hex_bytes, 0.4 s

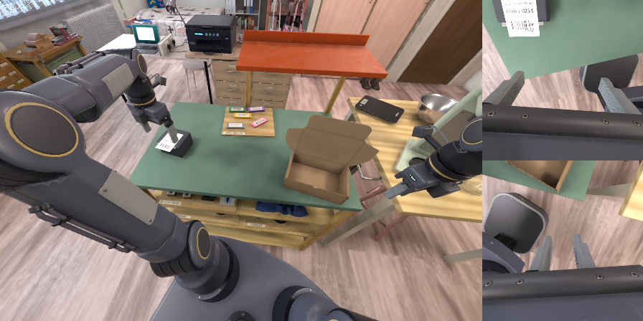R 415 416 218, -1 100 8, 98 0 21, 30. L -274 409 437, 0 100 0, 90 0 -43, 110. Base. Camera 650, 0 79 62, 100 0 0

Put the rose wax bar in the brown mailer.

801811808800800800BAC80C80C7FE80080080000099176D5B4
